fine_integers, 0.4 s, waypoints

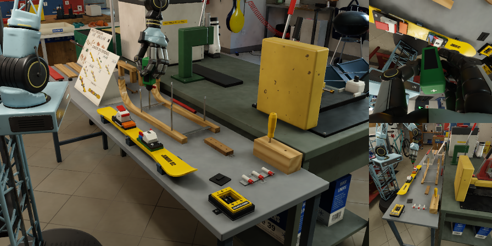R 508 120 324, -17 -25 -95, 69 -73 7, 37, tips 0 -29 175, 30 26 178, 0 32 178, -30 1 174. Base. Camera 432 -1310 722, 14 91 -40, 99 -16 0
50767,12040,32412,27441,10751,-3745,3685,0,-2851,17468,3034,2595,17825,0,3164,17812,-3034,54,17409,0,0,0

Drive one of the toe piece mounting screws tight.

51618,551,29335,27468,10590,-3549,2234,0,-646,16658,3034,1006,17323,0,1517,17396,-3034,-203,17316,-4,5,1
